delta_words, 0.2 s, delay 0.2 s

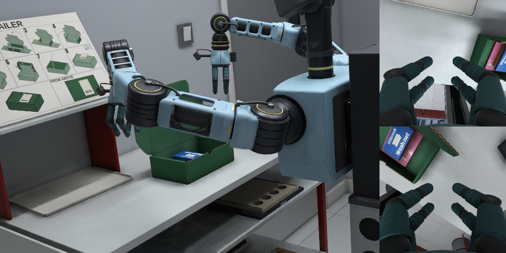R 70 333 1762, -9 100 1, 3 0 100, 28, tips 19 -22 131, 19 22 131, -19 22 131, -19 -23 131. L -218 362 1443, 1 100 0, 55 0 84, 30, tips 19 23 132, 19 -23 131, -19 -23 131, -19 22 131. Base. Camera 1412, -3 25 97, 99 11 0

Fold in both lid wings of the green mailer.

R left 25 up 14 away 2 tipnear 1 ccw 19 open 1t500500500i500501500m500501500r500500500 L right 7 up 7 away 32 tipaway 16 cw 32 tipleft 5 close 1t500500500i500501500m500500501r500500500 B500500500
